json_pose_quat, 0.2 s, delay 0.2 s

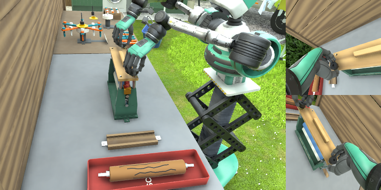R 554 -143 241, -1 -1 -100, 85 52 -2, 33, tips 15 23 124, 21 71 125, 4 72 125, -13 72 122, -27 74 109. L 558 151 242, 1 -1 -100, -94 -34 0, 34, tips 15 -22 124, 21 -72 125, 4 -72 126, -13 -72 122, -27 -74 110. Base. Camera 741 958 664, -23 -80 -55, -97 22 8
{"right": {"position": [0.554, -0.143, 0.241], "rotation": [0.002, -0.488, -0.873, 0.008], "gripper": 0.033, "thumb": [0.015, 0.023, 0.124], "index": [0.021, 0.071, 0.125], "middle": [0.004, 0.072, 0.125], "ring": [-0.013, 0.072, 0.122], "little": [-0.027, 0.074, 0.109]}, "left": {"position": [0.558, 0.151, 0.242], "rotation": [0.001, 0.818, -0.576, 0.006], "gripper": 0.034, "thumb": [0.015, -0.022, 0.124], "index": [0.021, -0.072, 0.125], "middle": [0.004, -0.072, 0.126], "ring": [-0.013, -0.072, 0.122], "little": [-0.027, -0.074, 0.110]}, "base": [0.000, 0.000, 0.000]}

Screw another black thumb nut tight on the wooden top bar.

{"right": {"position": [0.556, -0.147, 0.242], "rotation": [0.004, -0.053, -0.999, 0.004], "index": [0.021, 0.072, 0.125], "middle": [0.004, 0.071, 0.125], "ring": [-0.013, 0.072, 0.121]}, "left": {"position": [0.559, 0.152, 0.241], "rotation": [0.000, 0.988, -0.153, 0.001], "thumb": [0.016, -0.023, 0.124], "index": [0.021, -0.071, 0.125]}}
